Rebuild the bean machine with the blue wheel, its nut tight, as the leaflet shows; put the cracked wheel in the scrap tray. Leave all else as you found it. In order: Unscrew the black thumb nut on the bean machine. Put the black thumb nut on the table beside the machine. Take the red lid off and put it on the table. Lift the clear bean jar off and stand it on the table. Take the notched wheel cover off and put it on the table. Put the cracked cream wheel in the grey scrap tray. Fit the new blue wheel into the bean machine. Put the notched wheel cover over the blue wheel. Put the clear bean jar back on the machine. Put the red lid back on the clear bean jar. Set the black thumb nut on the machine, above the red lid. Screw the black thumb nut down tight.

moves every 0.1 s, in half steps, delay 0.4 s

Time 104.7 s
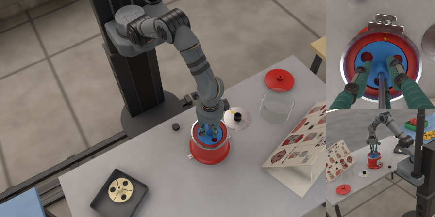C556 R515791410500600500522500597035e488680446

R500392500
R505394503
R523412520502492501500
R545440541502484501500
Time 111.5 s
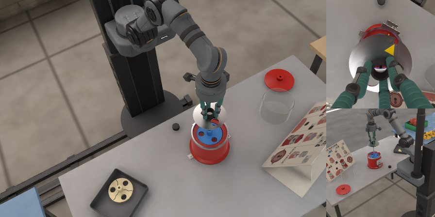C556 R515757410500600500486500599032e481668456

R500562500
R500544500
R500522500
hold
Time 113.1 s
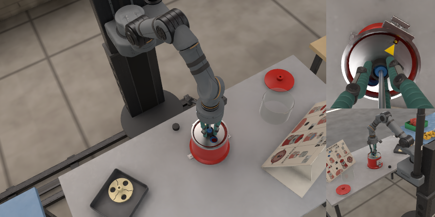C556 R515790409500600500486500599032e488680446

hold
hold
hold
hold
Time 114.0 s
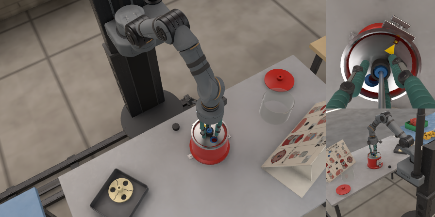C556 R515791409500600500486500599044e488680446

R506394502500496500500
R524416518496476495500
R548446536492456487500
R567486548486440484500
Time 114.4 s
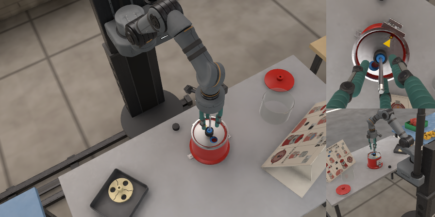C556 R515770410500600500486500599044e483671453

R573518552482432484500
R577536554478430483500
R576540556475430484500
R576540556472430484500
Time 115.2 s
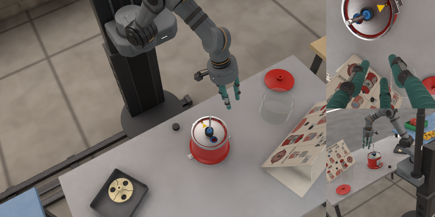C556 R535757424519597488432522570044e481661469

R530514524483476496500
R519510515489484498500
R518510512489484498500
R518510509489486498500
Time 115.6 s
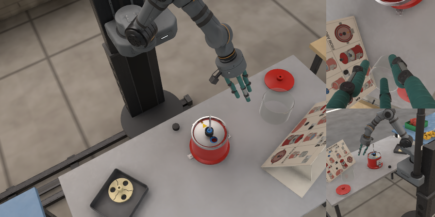C556 R554767437538590479410541513044e486662474

R521510511491486499500
R521510516491486499500
R517510514488486500500
R526512519484480499500
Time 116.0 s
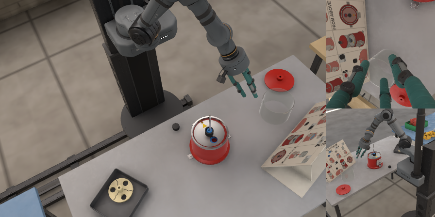C556 R559770441543587476410543494044e491663477

R535516527478472498500
R539520528473470497500
R543522530469470499500
R556528539460460500500
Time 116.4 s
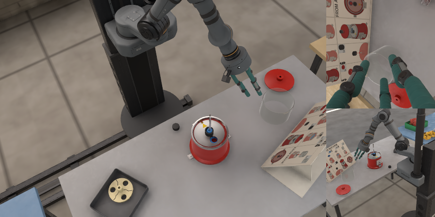C556 R564772444547584475412544481044e499663482

R569536547451452499500
R570540550447452501500
R567536548448458502500
R554528538457468501500
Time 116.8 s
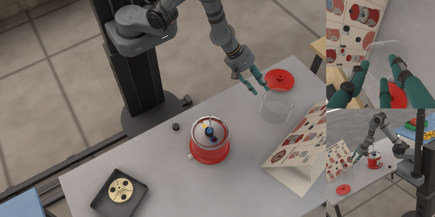C556 R572777451555578471420539454044e510667489

R538520527468476501500
R520510513483488501500
hold
hold
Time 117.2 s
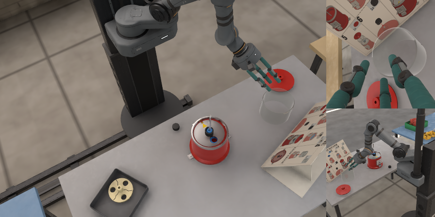C556 R587785462566567465443513419044e525679496

hold
R522528500
R542556498
R544570495
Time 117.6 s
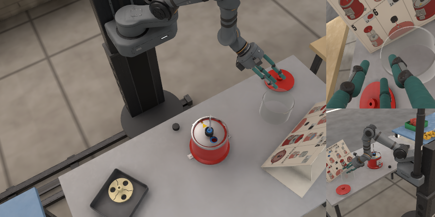C556 R592787465569561462452500412044e530684500

R533566490
R521554490
R513538492
R508520495
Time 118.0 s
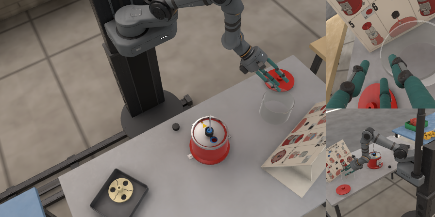C556 R597793465569562462452500412044e534690499

hold
hold
R500500500500500500460
R500500500500500500460
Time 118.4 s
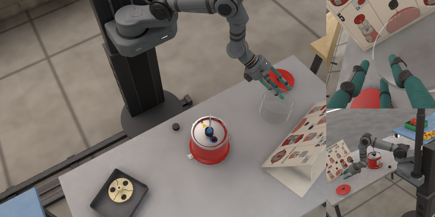C556 R603806463569561462452500412044e539702497

R500500500500500500460
R500500500500500500461
hold
hold
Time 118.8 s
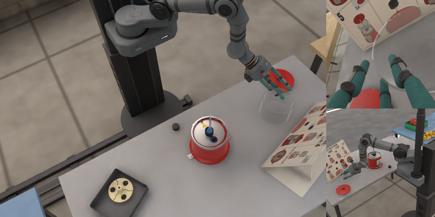C556 R603806463569561462452500412042e540703497

hold
hold
hold
hold
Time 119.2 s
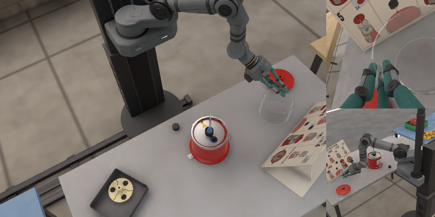C556 R603806463569561462452500412012e540703497

hold
hold
R493460496
R482422488500502500500
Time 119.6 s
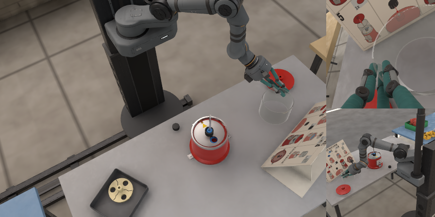C556 R603806463569562462452500412012e540703497

R462406478499506502500
R445410467499510502500
R437418457502512501500
R434422455502512501500
R433420456499512502500
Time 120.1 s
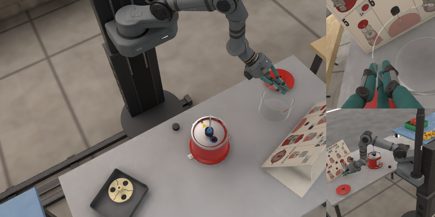C556 R601798462569562462451500413011e537695497

R431420455499514502500
R433420456500514500500
R433420456500514500500
R433420456499512502500
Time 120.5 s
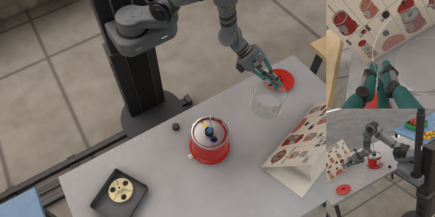C556 R590782455565563458445501416011e524677496

R433420456499512502500e423458534
R433420456498514499500e428468544
R431420455498514499500e435474546
R428426453497514501500e438478536
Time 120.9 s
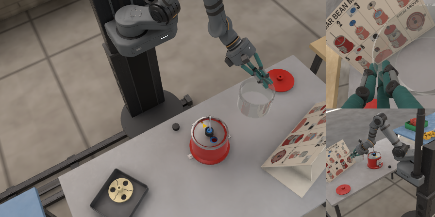C556 R573762445560563451437501423011e507663498

R421436449497516501500e443482525
R413458443498516499500e454490513
R408482440498518499500e469496499
R416516446497516501500e498504484
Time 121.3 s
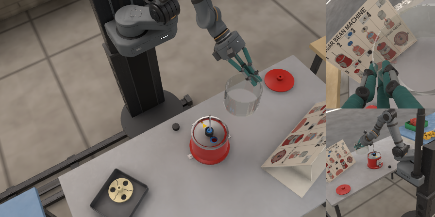C556 R560747437556563447431501428011e491655506

R431548455497514501500e521514471
R461578475e534530455
R487596491e536546447
R496600500e531554444
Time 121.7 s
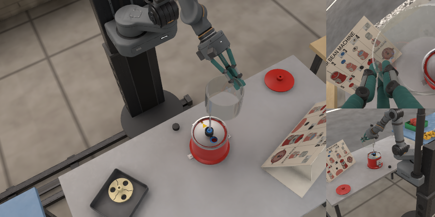C556 R540736424549562439422501438011e481653509

R496594502e524554444
R497576501499502502500
R500554500
R501526503
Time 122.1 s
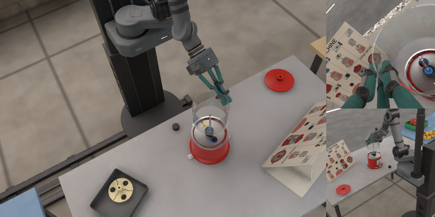C556 R531752418546561436419501442011e486659499

R499506502
hold
hold
R497510501
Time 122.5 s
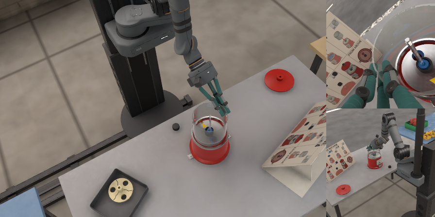C556 R530769418545561435418500443011e490669488

R497518501
R499518502
R499516502
hold
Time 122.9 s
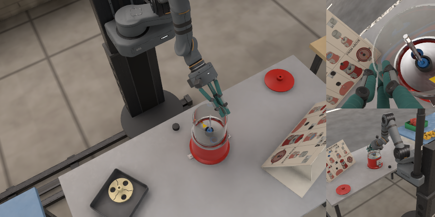C556 R530769418545561435418500443011e491670488

hold
hold
R499506502
R499510502
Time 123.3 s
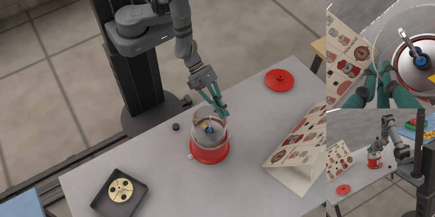C556 R530773418545561435418500443011e491672485

R497510501
R498506499
R497504501
hold
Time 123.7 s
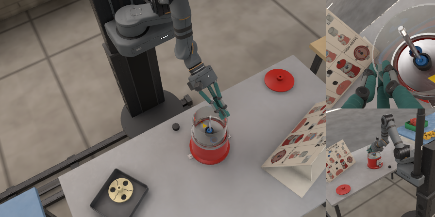C556 R530774419545561435418500442011e491673485

R497502501
hold
hold
R499502502500500500520
hold
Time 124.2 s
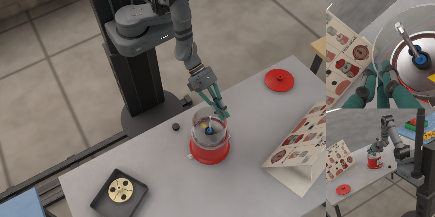C556 R530776418545561435418500443011e492674483

hold
hold
hold
hold
hold
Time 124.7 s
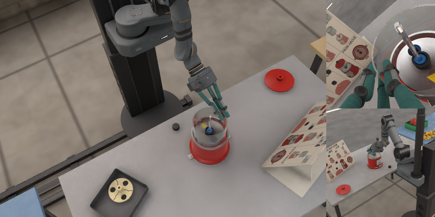C556 R530776418546561435418500443018e491674483

hold
R500460500500500500519
R502420501
R508406510
R521416523503500499500
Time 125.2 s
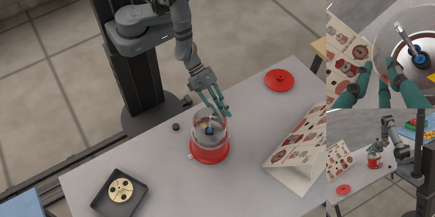C556 R530776418545561435418500443031e492674483

R544464545505498496500
R561518564507498493500
R570546572508498491500
R569550573507496493500
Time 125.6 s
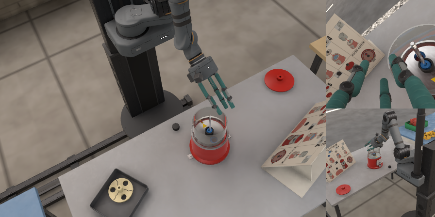C556 R531760420545561435418500443049e489665493

R566548574507496493500
R566548574510496492500
R568550572510496492500
R568550572509498494500
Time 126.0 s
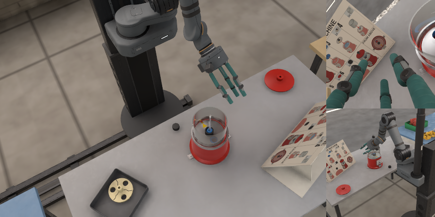C556 R545763434550562440419508442050e494664501

R568548572507498493500
R568548575507496493500
R566548574509496494500
R568546572510496492500
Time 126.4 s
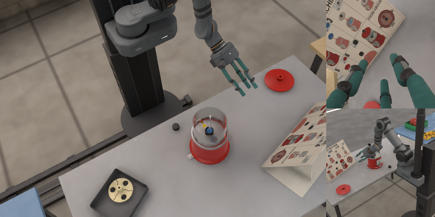C556 R559774450555563445421517441050e505671505

R568546572508496491500
R566548574507496493500
R565548573509498494500
R566546571510498492500
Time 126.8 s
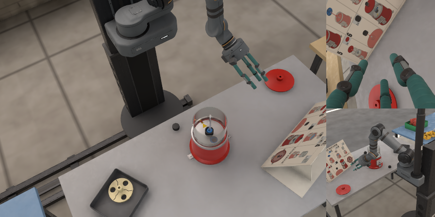C556 R575785466559563450424524440050e517680511

R562544566507496493500
R555540562506496494500
R544532550506498494500
R530522534505498496500
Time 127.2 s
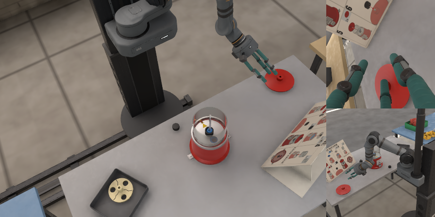C556 R590795482564563455426533441050e528691520

R515510517
hold
hold
hold
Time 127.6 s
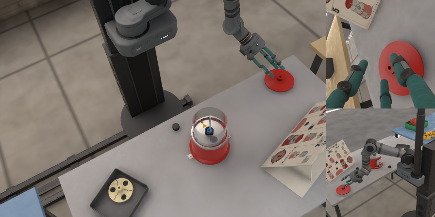C556 R601804494567562459429539441050e535701529

hold
R499500497
R499500497
hold
hold
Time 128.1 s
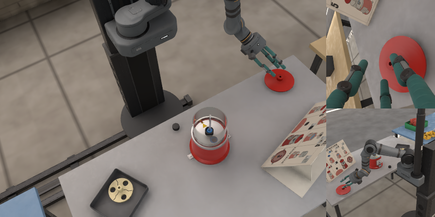C556 R602804496568562460430539441050e536702530

R518524490
R534548484
R531552485
R517538492
R506518499
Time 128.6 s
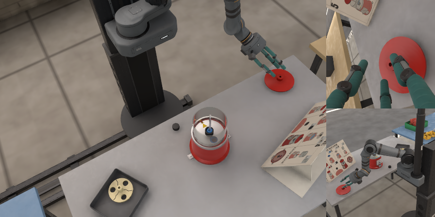C556 R602804495568562460430539441050e536702530

hold
R500504500500500500472
hold
hold
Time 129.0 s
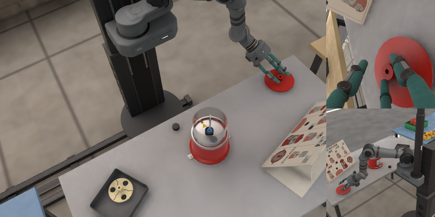C556 R608814492568562460429539441050e540712527

R501502498
hold
hold
hold
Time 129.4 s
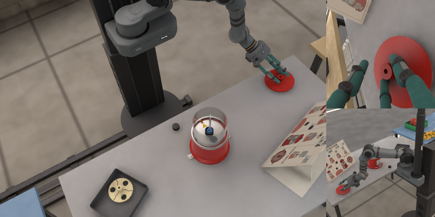C556 R608814492568561460430539441045e540713527

hold
hold
hold
hold
